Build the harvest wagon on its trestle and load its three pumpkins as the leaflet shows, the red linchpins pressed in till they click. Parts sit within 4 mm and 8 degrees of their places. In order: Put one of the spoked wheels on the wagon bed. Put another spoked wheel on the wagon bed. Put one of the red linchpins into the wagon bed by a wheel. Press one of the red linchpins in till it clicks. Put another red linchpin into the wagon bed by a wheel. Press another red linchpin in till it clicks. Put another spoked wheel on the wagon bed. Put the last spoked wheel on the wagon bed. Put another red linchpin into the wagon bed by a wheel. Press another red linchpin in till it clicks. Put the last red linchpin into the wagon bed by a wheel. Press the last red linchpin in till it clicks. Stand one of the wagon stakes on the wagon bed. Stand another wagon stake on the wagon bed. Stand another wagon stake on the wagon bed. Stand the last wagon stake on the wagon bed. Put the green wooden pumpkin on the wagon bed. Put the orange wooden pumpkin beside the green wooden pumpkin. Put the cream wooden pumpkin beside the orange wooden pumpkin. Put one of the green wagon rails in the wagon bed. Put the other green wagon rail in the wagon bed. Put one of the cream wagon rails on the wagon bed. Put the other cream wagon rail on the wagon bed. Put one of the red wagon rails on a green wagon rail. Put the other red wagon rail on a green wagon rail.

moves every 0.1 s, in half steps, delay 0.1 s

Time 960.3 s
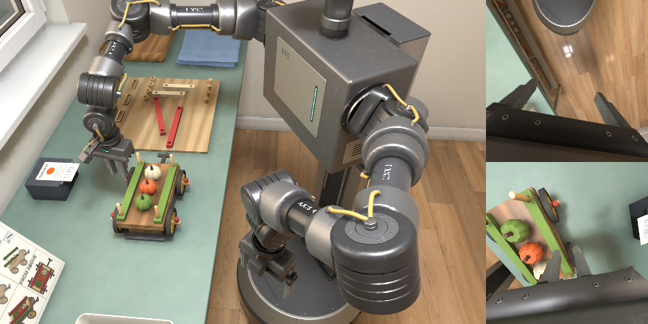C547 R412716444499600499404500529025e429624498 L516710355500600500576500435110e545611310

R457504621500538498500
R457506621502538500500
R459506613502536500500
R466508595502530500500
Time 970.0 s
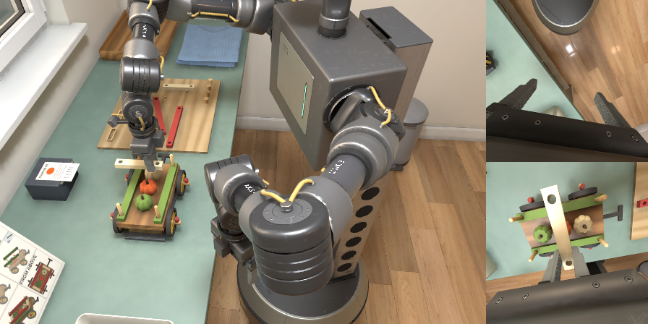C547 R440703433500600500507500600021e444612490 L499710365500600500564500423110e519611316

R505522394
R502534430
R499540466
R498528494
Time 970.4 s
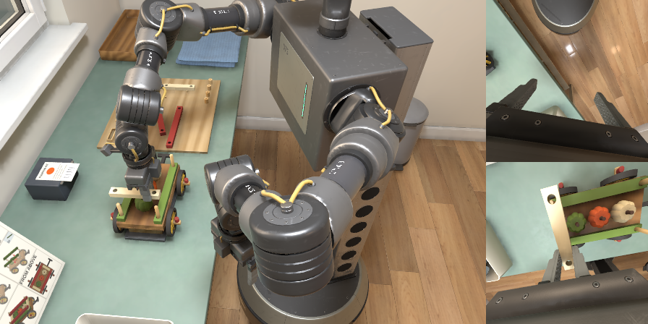C547 R441707412500600500507500600021e453617469 L499710365500600500564500423110e519611316

R498512502
hold
R500498500500502500500
hold
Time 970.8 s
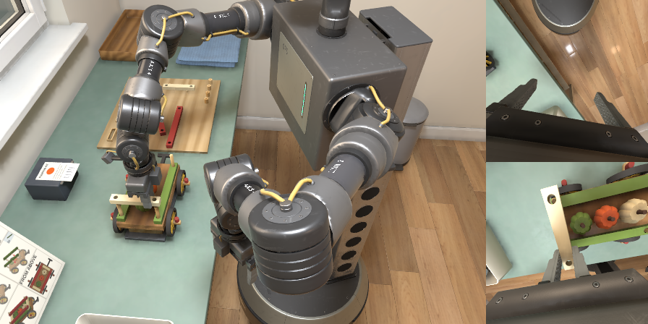C547 R441711411500600499507501600021e453620468 L499710365500600500564500423110e519611316

hold
R500512500
R500522500
R500526500500502502500
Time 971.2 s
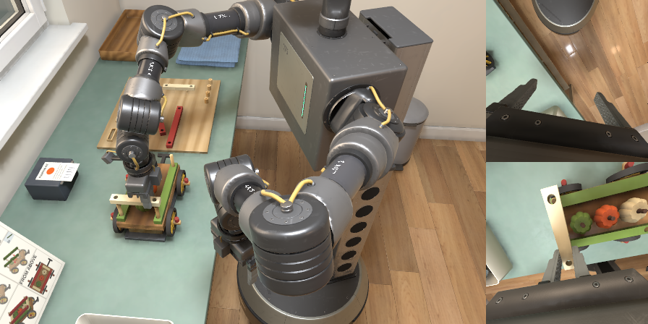C547 R441711411500600500508500600021e453621468 L499710365500600500564500423110e519611316

R500522500
R500512500
hold
hold
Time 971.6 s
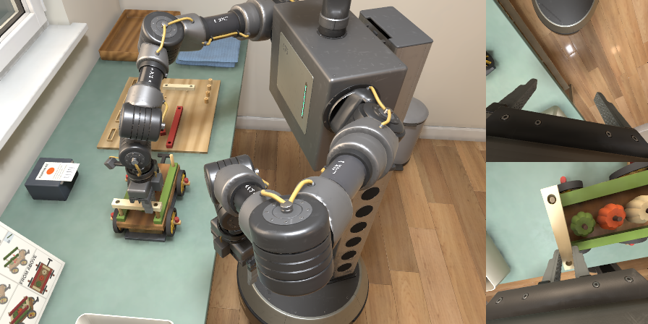C547 R441716410499600500509500600021e453624467 L499710365500600500564500423110e519611316

hold
R500514500
R500526500
R500534500
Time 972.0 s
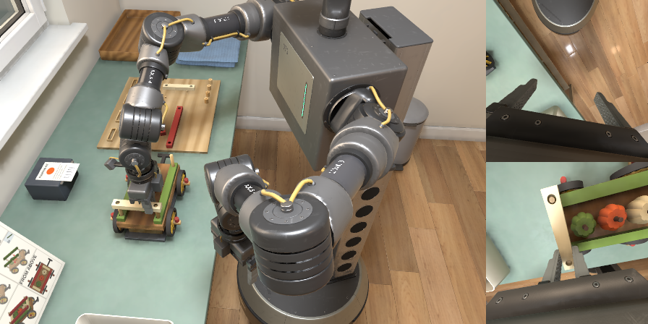C547 R441717410499600500509500600021e453624467 L499710365500600500564500423110e519611316

R500534500e502518494
R502534500e506516490
R502528502e504518494
R500516502
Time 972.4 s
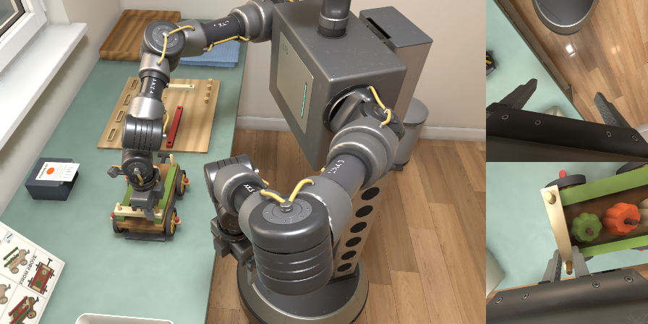C547 R441724410499600500508500600021e453628465 L499710365500600500564500423110e519611316

R498506502500500500500
hold
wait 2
R500500500500500500510
R500500500500500500508
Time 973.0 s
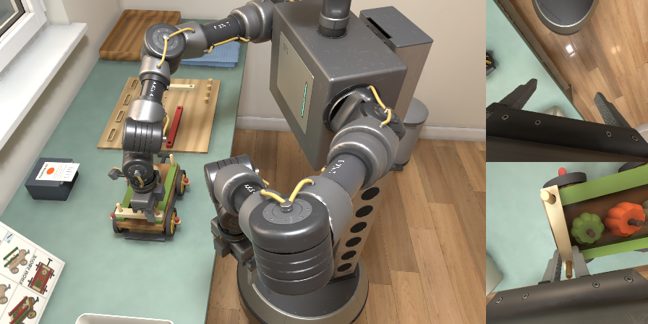C547 R441725410499600500508500600021e453630465 L499710365500600500564500423110e519611316

hold
hold
hold
hold
R500488500
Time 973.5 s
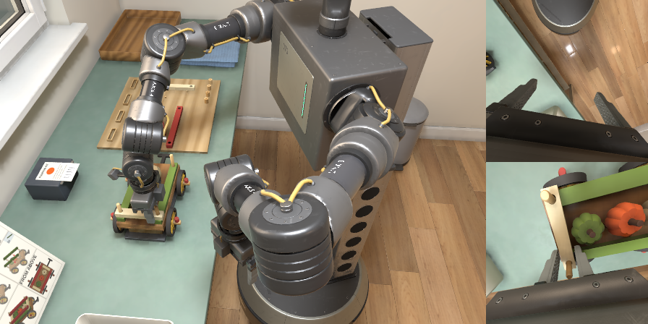C547 R441726410499600500508500600029e454630465 L499710365500600500564500423110e519611316

R500466502
R500438510500498500500
R499416524500494500500
R499410550500490500500
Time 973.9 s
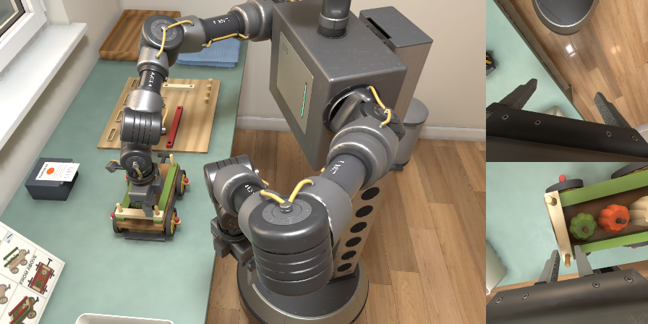C547 R441717412499600500507500600029e453625467 L499710365500600500564500423110e519611316

R498420580500484500500
R495440608500478498500
R495462622500476498500e465450615
R495480628502474498500
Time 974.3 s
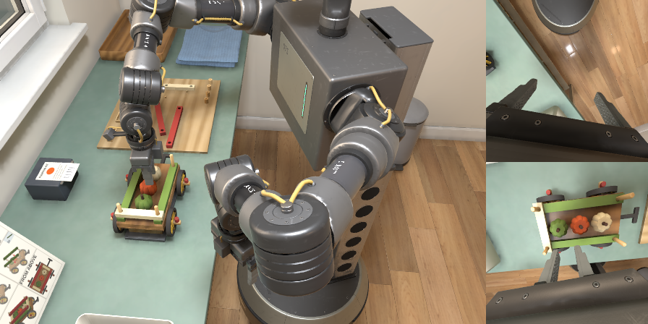C547 R440702429499600499495500600029e447612483 L499710365500600500564500423110e519611316

R497494630502474498500
R499502630500472498500
R497508630500474498500
R497514630502474498500
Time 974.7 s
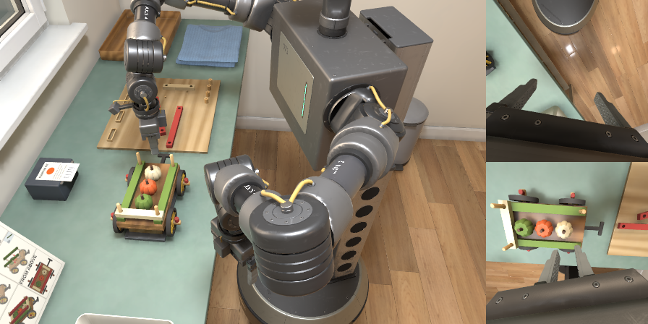C547 R440701455499600499476501597029e441606508 L499710365500600500564500423110e519611316

R497518630502474500500e501502618
R497520622500474500500e509502612
R497520612500476498500
R498518596502480498500
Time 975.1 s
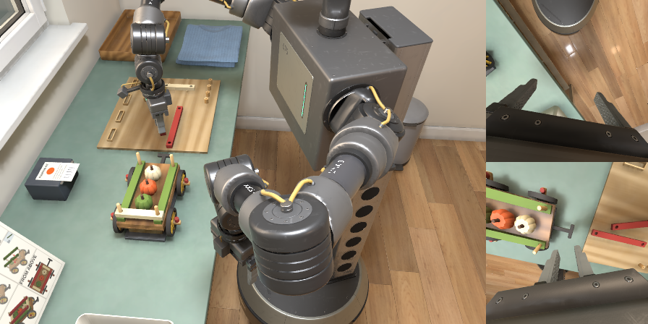C547 R439705480500600499459500591029e441607532 L499710365500600500564500423110e520611316

R498514576502486500500
R499510548500492500500
R499504520500496500500
hold
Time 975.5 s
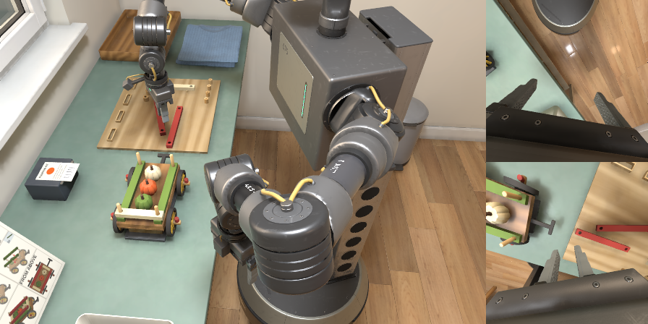C547 R439707494500600499451501587029e444609548 L499710365500600500564500423110e520611316

hold
R500500500
hold
hold
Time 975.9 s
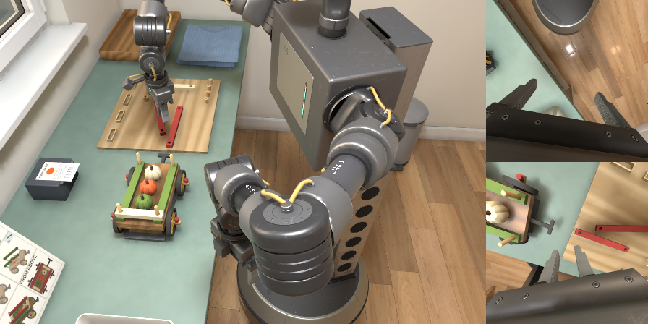C547 R439707494500600500451500587029e444609548 L499710365500600500564500423110e520611316

R500500502
hold
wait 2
B500500495
R500500500 B500500482
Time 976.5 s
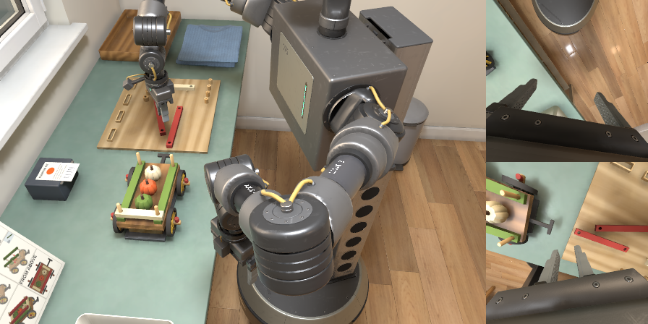C547 R439707495500600500451500587029e444610548 L499710365500600500564500423110e520611316

B500500466
R500502504 B500500461
L498498504 B500500471
hold
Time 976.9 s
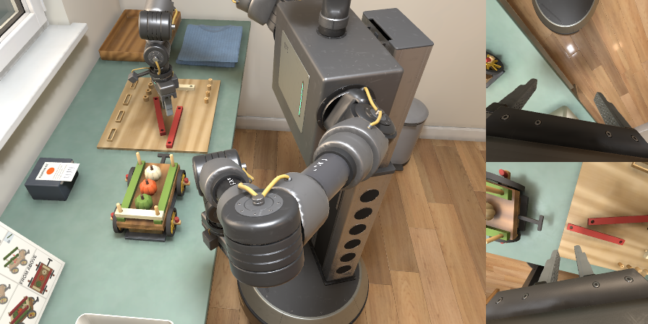C547 R441707504500600500458500591029e451610557 L491710371500600500558500418110e508611320

R500498494 L502502496
hold
hold
L500498502
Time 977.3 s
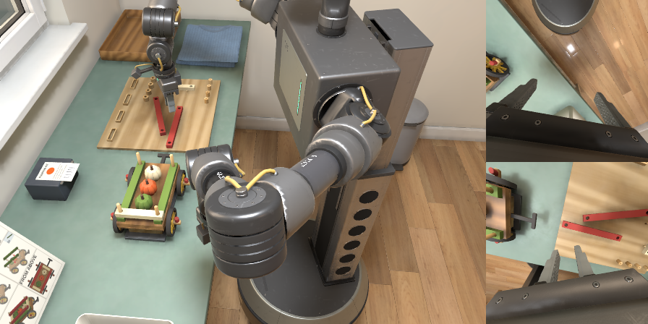C547 R442707507500600500460500592029e453610560 L489710372500600500556500417110e505611322

hold
hold
hold
R503502524500504500505
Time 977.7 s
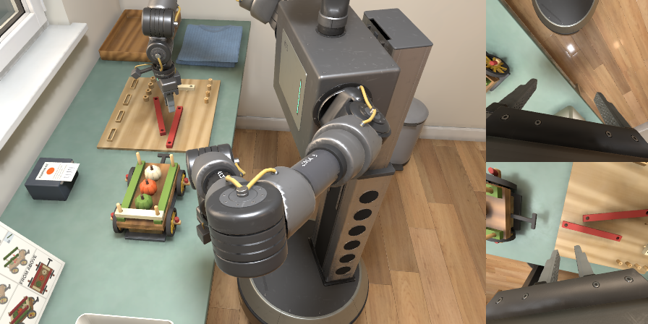C547 R442708507500600500460500591029e453610560 L489710373500600500556500417110e505611321

R505508556500510500500
R506514590500514500500
R507516612500518500500
R509518624500520500500e565522606
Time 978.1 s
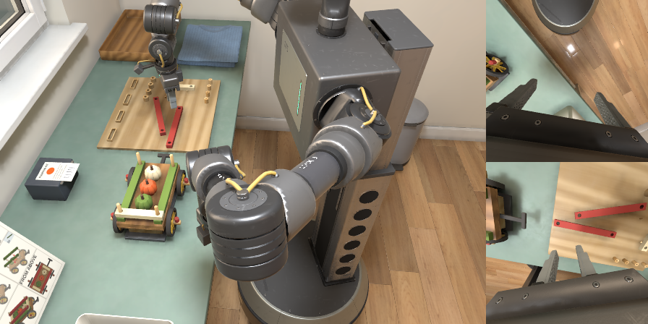C547 R443709517500600500465500594034e457612569 L489710372500600500556500417110e506611321

R509520628500520500500e574522600
R509522628500520500500
R509524628502522500500e582546590
R509526630502522500500e586556584
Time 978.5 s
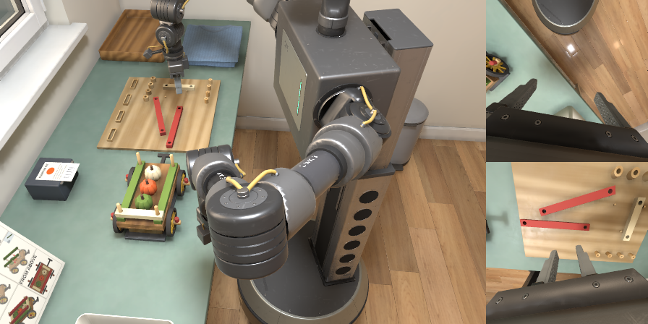C547 R445713542500600499478501598034e472617590 L490710372500600500556500417110e506611321

R511530630502522500500e584548570
R509534628502520500500e579538556
R509538624502520500500e571540546
R507546612500520500500e557542533
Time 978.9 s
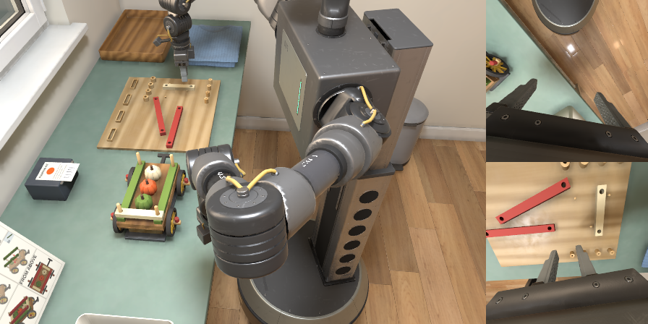C547 R447719569500600500494500600034e490627605 L490710373500600500556500417110e506611321

R507554602502518502500e543536523
R502558566502510502500e520530512
R499550532e500522502
R498530506
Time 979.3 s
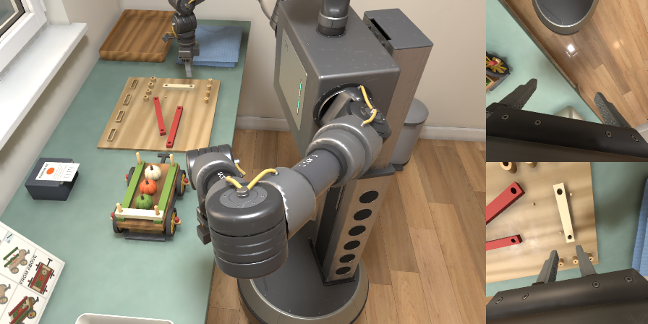C547 R449730589500600500506500600034e499634610 L490710373500600500556500417110e505611321

hold
hold
hold
hold
